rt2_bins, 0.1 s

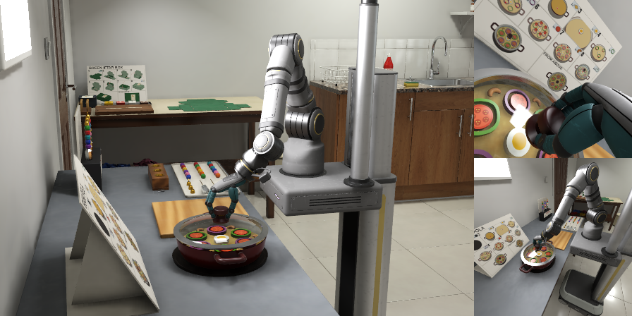R 375 274 921, 9 0 -100, 98 -17 9, 22, tips 13 23 104, 17 61 105, 3 55 105. Base. Camera 639 1662 1424, -21 -95 -24, -98 21 0

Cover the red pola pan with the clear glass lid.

0 128 128 126 128 128 128 232 128 128 128 128 128 128 128 128 128 128 128 128
